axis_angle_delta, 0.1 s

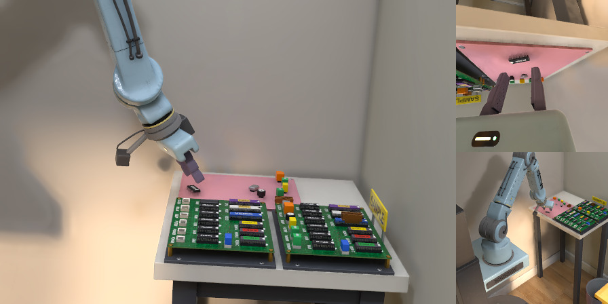R 582 205 39, 48 23 -84, -43 90 0, 38. Camera 630 -1143 416, 2 97 -24, 100 0 6

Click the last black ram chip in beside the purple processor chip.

position: 0.1 0.1 0.0; rotation: -0.38 0.93 0.00 9.0
